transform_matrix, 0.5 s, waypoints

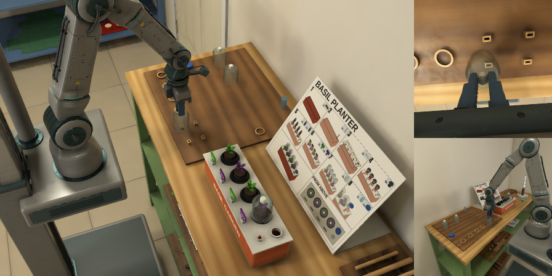R 413 81 87, 0 0 -100, 1 -100 0, 15. Base. Camera 113 -1039 1174, 23 65 -73, 94 -35 -1
matrix: 1.000 0.013 -0.004 0.413 0.013 -1.000 0.001 0.081 -0.004 -0.001 -1.000 0.087; gripper: 0.015
base: 0.000 0.000 0.000

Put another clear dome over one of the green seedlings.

matrix: 1.000 0.013 -0.004 0.415 0.013 -1.000 0.001 0.072 -0.004 -0.001 -1.000 0.133; gripper: 0.010
